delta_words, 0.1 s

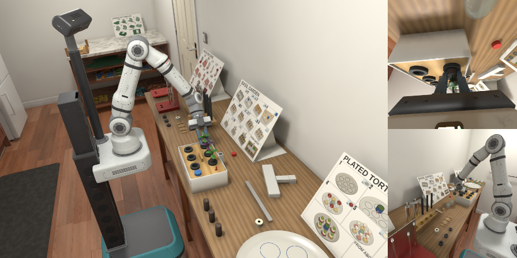R -26 811 1223, 16 74 -65, 97 0 24, 23. Base. Camera 920, -5 51 86, 100 10 0

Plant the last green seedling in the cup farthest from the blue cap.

R down 1 tipaway 0 open 15
